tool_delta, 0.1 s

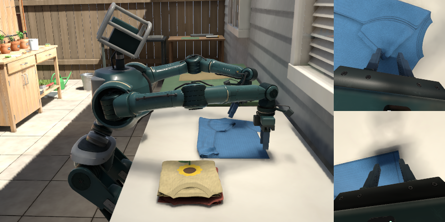R 367 535 1257, 0 100 -1, -8 -1 -100, 47. L 296 521 1602, -39 92 3, 9 1 100, 40. Base. Camera 1387, -1 30 95, 100 3 0

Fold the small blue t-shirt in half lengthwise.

R500500500 L488499483500491500500 B500500500
